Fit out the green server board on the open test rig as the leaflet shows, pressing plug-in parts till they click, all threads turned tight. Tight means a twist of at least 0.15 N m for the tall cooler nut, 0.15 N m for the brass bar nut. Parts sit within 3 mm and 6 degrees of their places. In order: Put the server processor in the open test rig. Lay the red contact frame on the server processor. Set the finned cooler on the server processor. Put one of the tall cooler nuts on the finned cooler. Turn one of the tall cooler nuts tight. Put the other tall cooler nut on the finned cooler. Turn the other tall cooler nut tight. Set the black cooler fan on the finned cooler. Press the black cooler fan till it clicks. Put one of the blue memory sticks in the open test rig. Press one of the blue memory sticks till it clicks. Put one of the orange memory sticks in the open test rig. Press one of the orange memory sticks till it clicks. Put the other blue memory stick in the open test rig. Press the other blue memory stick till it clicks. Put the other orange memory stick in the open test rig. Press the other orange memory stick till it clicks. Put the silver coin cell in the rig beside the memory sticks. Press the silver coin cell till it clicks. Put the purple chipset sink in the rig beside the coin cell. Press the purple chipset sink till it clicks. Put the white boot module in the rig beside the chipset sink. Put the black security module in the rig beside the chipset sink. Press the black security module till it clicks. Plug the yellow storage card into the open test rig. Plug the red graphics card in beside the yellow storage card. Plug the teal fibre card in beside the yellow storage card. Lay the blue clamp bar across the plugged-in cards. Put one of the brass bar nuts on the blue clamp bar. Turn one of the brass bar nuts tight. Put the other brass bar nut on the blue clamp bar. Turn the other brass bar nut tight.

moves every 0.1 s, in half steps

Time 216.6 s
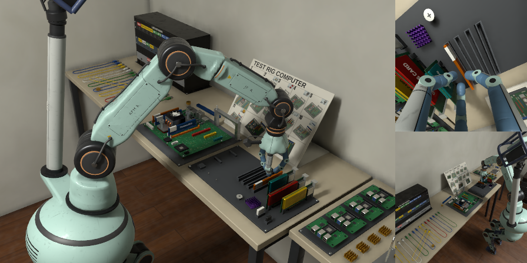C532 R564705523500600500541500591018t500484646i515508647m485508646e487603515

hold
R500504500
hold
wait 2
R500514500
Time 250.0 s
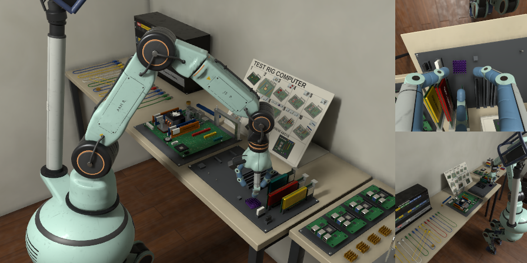C532 R547705499500600501504499600053t500466646i530517647m470517647e476594507

R501538496
R500526500
R500514500
R500504500
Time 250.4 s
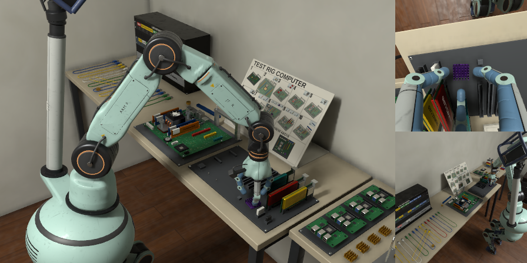C532 R548711499500600500504500600053t500466646i530517647m470517647e479596507

hold
hold
hold
R498502499500502500500t500502500i497498499m503498499
R497504497500506500500t500505499i493496498m508495498
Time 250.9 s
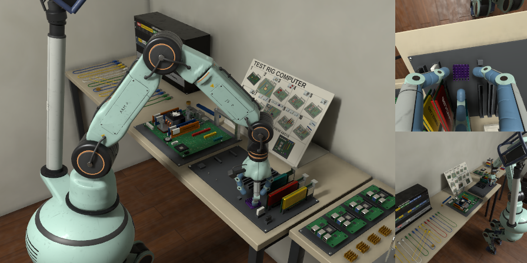C532 R547712498500600500505500600050t500467646i528516646m471517646e479596507

R496506494501508498500t500501500i497499499m503498499
R496510494501506498500i501501501m499501501
R497510497t500498501
R500512500
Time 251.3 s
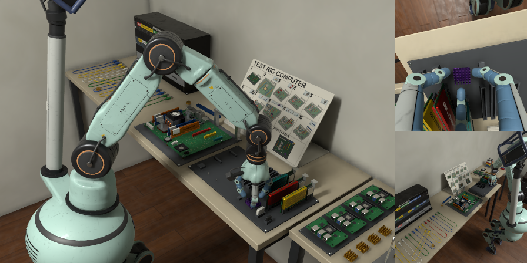C532 R547713498501600501509499600048t500468646i527516646m473516647e479596507

R500512500
R500512500i501500500
R500512500
R500512500
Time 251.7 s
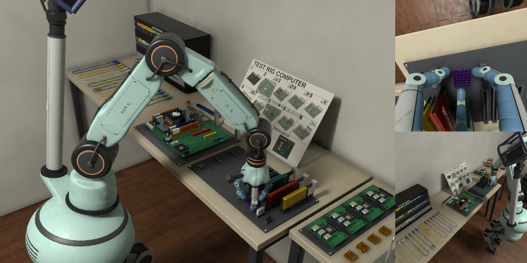C532 R547716498501600501509499600050t500467647i528516647m472516647e481597507

R500510500
hold
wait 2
Rt500510500i492495500m509495500
Rt500503499i496498499m504498499
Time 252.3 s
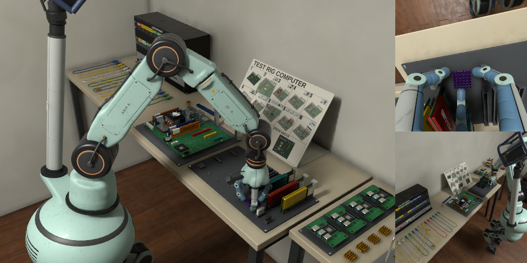C532 R547717498501600501509499600047t500469647i527516647m473516647e481597507

Rt500502500i498499500m502498500
Rt500503499i496498499m504497498
Rt500510497i490494496m511494496
Rt500514495i484491493m517491493
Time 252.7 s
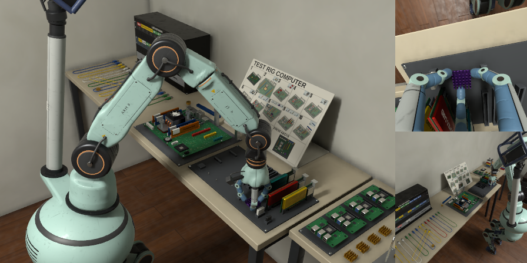C532 R547717498501600501509499600040t500472646i524514647m477513646e481597507

Rt500514495i483490492m517490492
hold
R500494500m515493494
R500482500i483489492m515494494
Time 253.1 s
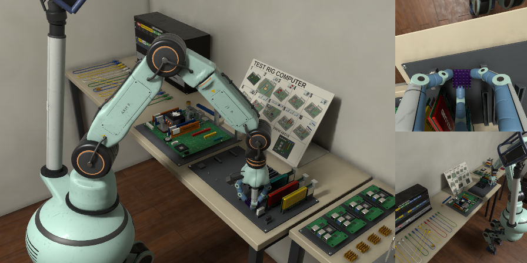C532 R547717498501600501509499600036t500474646i524514646m479511646e481597507

R496468505499500502500
R489454515
R474454533
R455470559500496500500
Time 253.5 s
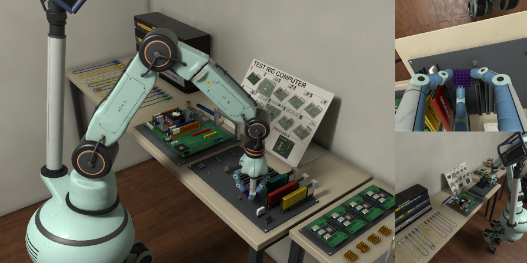C532 R545709500500600500509500600036t500474646i524514646m479511646e475593508

R440486577500494500500
R436496582500494500500i483488492m515495494
R436500584500494500500
R435500586502494501500
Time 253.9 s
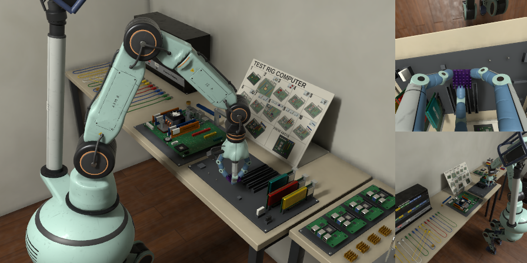C532 R530706518501600500504500600036t500474646i524514646m479512646e464588513

R435500586501494503500i484489493m515495494
R436500584501494503500
R436500584502494501500
R436500584502494501500i482489492
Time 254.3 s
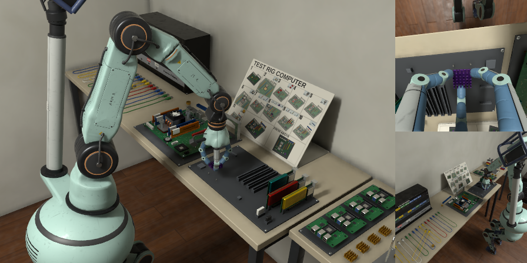C532 R516706537501600500500500600036t500475646i525514646m480512646e455585516

R435500586502494501500
R438500584502494501500
R435500586501494503500
R436500582501494503500
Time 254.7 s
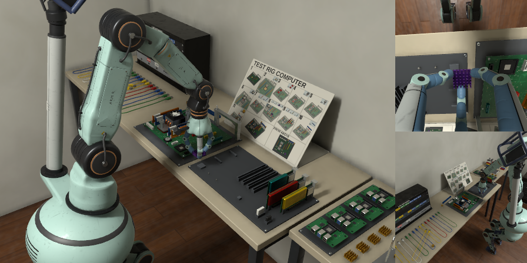C532 R502706555501600500495500600036t500475646i525514646m480512646e451584518

R439500581502494501500
R443500576502494501500
R453502564
R462508550501496503500
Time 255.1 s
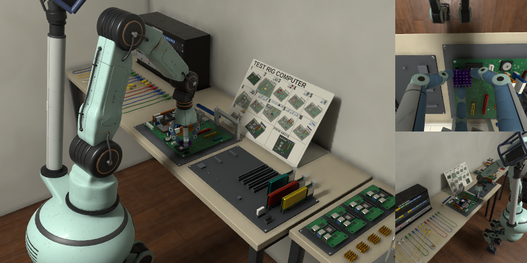C532 R490706569501600500492500600036t500475646i525514646m480512646e450585521

R473514535
R487520521
R496520507
R500512500
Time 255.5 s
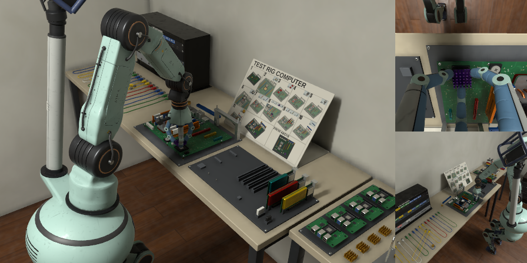C532 R486710576500600500490500600036t500475646i525514646m480512646e451586525

hold
hold
Rt501511496m514496495
hold
hold
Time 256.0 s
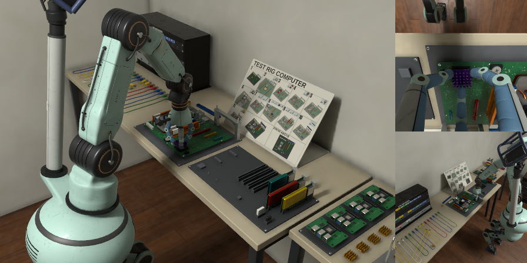C532 R486711576500600500490500600036t500475646i525514646m480513646e452586525

R500502500
R502506501500504500500
R504510499502508501500
R504510499502508501500
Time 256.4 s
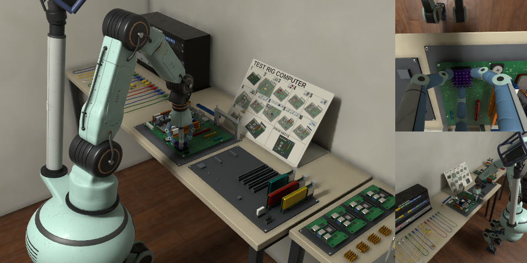C532 R486712576500600501493499600036t500475646i525514646m480513646e452587526

R504508499503506499500
R502504501
R500502500
R500504500
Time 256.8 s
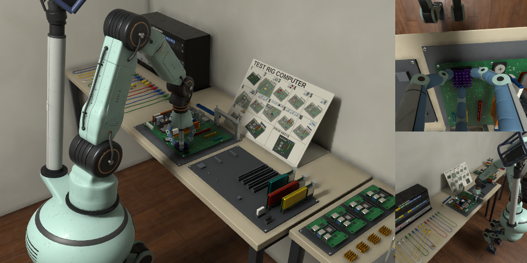C532 R487713576500600502496498600036t500475646i525514646m480513646e453587526

R500506500
R500506500
R500506500
R500500500
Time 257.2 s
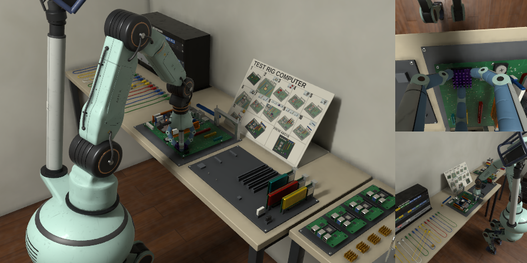C532 R487714576500600502496498600036t500475646i525514646m480513646e453587527

Rt501511496i481490491m513496495
hold
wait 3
Rt501509497i484491493m511496496
R500500500500502500500t500504499i493496498m505498499
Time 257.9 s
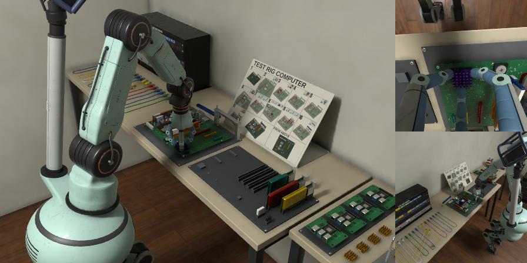C532 R487714576500600502496498600036t500475646i525514646m479513646e453587527

Rt500499500i501500500m499500500
Rt500497500i502501500m498502500
R499492502t500496500i503502500m497502500
R499484502
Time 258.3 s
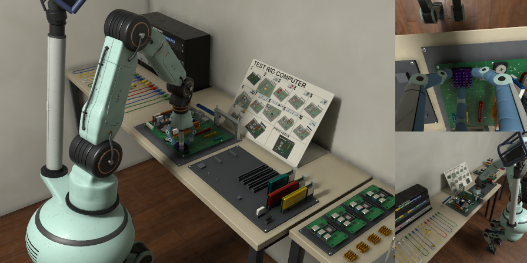C532 R487714576500600502497498600041t500472646i527516647m478514646e453587526

R499480502497498501500
R499482504496498501500t500499500i499500500m497502500
Rt500499500i499499500m497501500
Rt500499500m497501500
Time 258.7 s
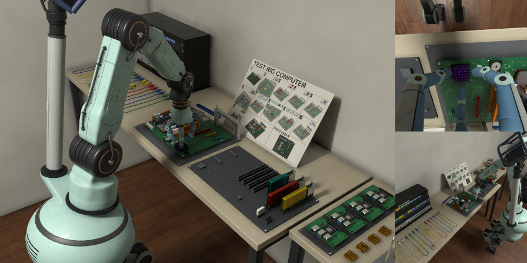C532 R486710576500600500496500600046t500470646i528516647m474516647e452586525

Rt500499500
hold
Rt500504500i496498500m504497500
hold
Ri496497500m504497500
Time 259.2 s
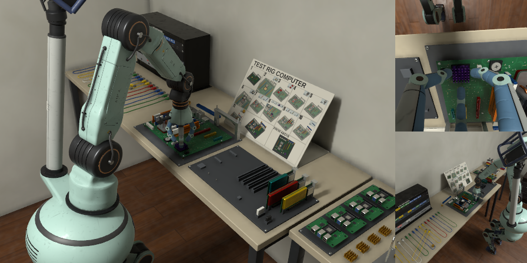C532 R486710576500600500496500600040t500472646i524514647m476514647e452586525

Rt500504500i496497500m505497500
Rt500504500i496497500m505498500
Ri495498500m505498500
Rt500504501i495498500m505497500
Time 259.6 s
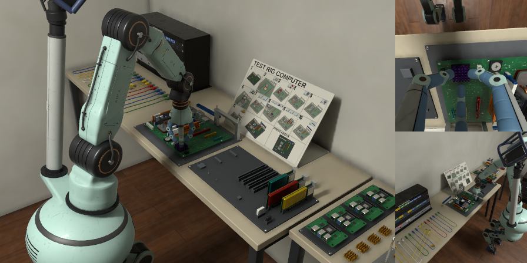C532 R486710576500600500496500600031t500476646i520511647m480512647e452586525

Rt500504501i495498500m505497500
Rt500504500i496497500m505497500
Rt500506500i496497500m505497500
Rt500506500i495497500m505497500
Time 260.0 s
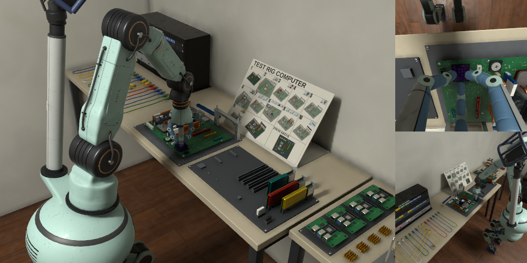C532 R486710576500600500496500600018t500482647i515508647m487508647e452586525

Rt500505500i495497500m505497500
Rt500506500i495497500m505497500
Rt500506500i495497500m505497500
Rt500506500i495497500m505497500
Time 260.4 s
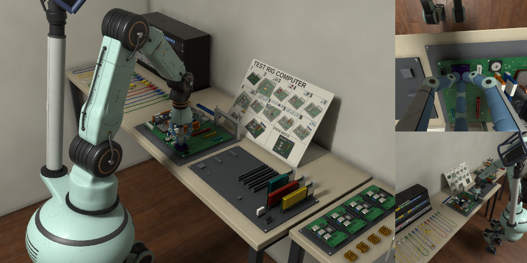C532 R486710576500600500496500600006t500489647i510506647m491505647e452586525

Rt500506500i495497500m505497500
Rm502499499
Rt500505497i493496496m507496496
Rt500506497i493496496m508495496
R500502500
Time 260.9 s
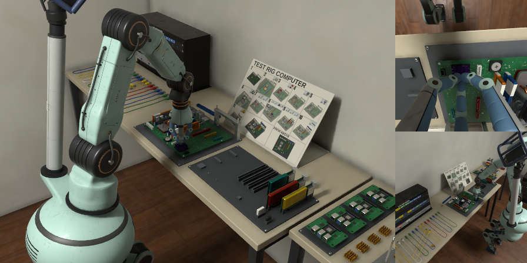C532 R486710576500600500496500600000t500493647i507504647m494504647e452586525

hold
Rm507496496
hold
R500502500
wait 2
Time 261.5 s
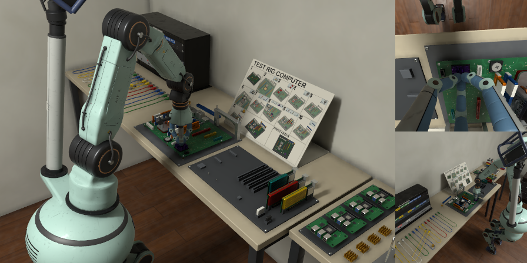C532 R486710576500600500496500600000t500492647i507503647m494503648e452586526

Rt500505497
hold
R500502500m506497496
Rt500504498
Ri494497497
R500506500
R500510500m506497497
R500512500i495497497
R500516500t500509495i489494493m512494493
R498520499t500514493i483491489m518490489
R498524499t500515492i482490488m519490488
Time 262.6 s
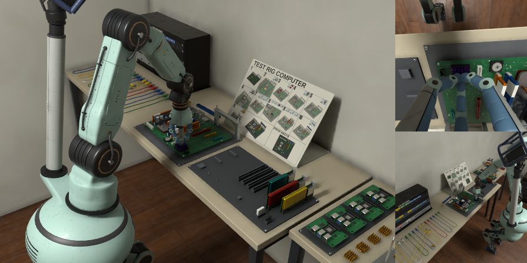C532 R486711576500600501496499600000t500493646i506503646m495503647e452586526

R498528499m519489488
R498528499
R498530499
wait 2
R498516499t500512494i485492490m516491490
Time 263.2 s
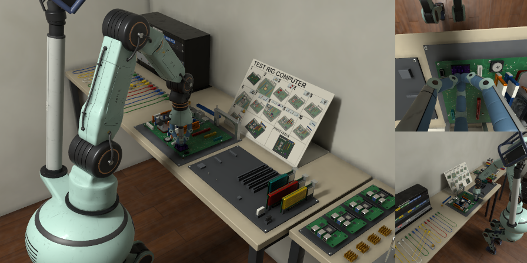C532 R486711576501600501496499600000t500493646i506503646m495503647e452587526

R498502499t500502497i495498495m505497495
R501484498t500491499i507505499m493504499
R504466493t500487500i511507500m488507500
R519462475501496498500
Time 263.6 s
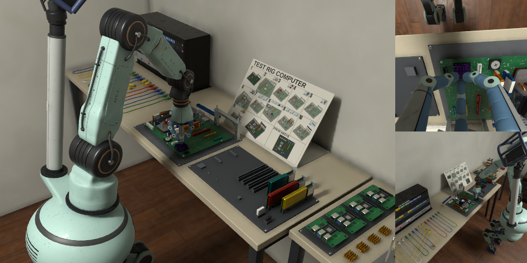C532 R487706575500600500495500600014t500484646i513507645m488507646e451586524

R535472453501492498500
R548486434500488500500
R554496421500486500500
R558498416500484500500
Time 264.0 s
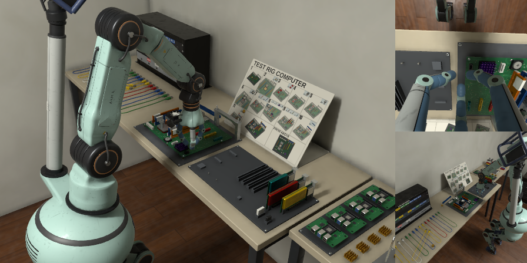C532 R496704563500600501487499599024t500480646i517510646m483510647e449583518

R558500416498484499500
R561500415498484499500
R561500415498484499500
R558500416498484499500
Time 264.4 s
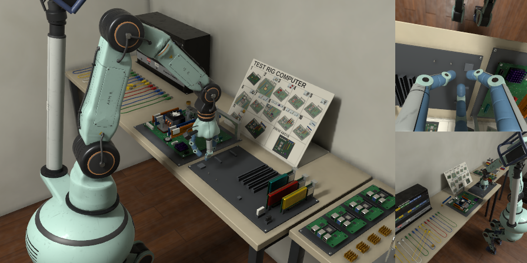C532 R511704542500600501474499597024t500480646i517510646m483510647e451584515

R560502417498484499500
R560502417498484499500
R561500415498484499500
R559500414498484499500
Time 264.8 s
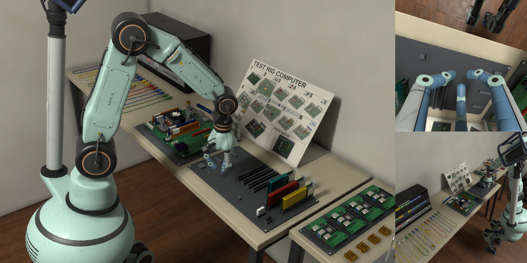C532 R524703524499600501463499593024t500480646i517510646m483510647e457585514

R559502414499486497500
R561502415499484497500
R560500417498484499500
R559500419498486499500
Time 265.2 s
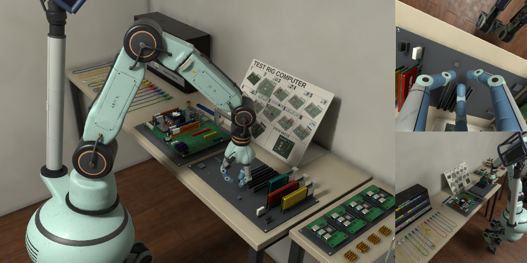C532 R537704506500600501452499588024t500480646i517510646m483510647e466589510

R557500420498486499500
R550500428498486499500
R543502436498488499500
R536506449498490499500
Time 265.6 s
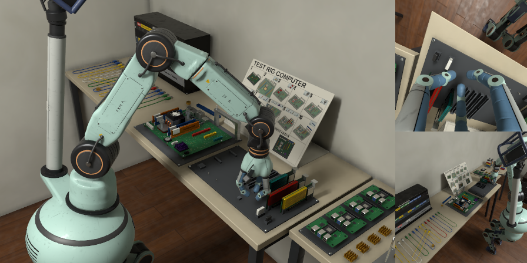C532 R547704491500600501444499583024t500480646i517510646m483510647e475593505

R528510461498492499500
R517518476
R507522492
R503514499
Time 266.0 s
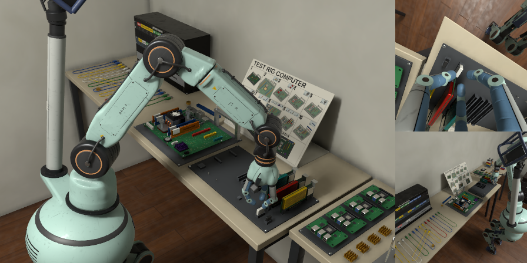C532 R550708487500600500442500581024t500480646i517510646m483510647e480596503

hold
hold
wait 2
R500514500501500498500
R500528500501498498500
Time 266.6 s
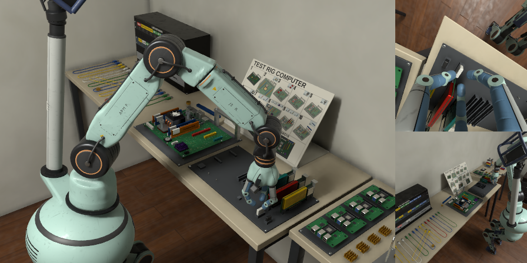C532 R550709487500600500442500581024t500480646i517510646m483510647e481597503

R500528500
R500522500
R500514500
hold
